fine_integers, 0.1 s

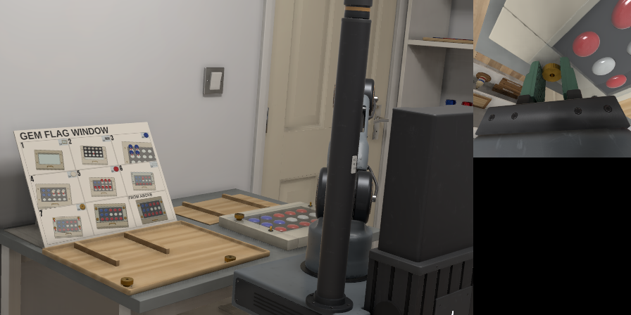R 397 -431 50, 0 1 -100, 57 82 1, 25. Base. Camera -876 1196 561, 72 -67 -18, -67 -74 7
39745,-43102,5045,-9328,-29979,-141,2465,0,0,0

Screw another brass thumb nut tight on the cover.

39851,-43140,5053,-10240,-29683,-143,3965,-7,1,-2
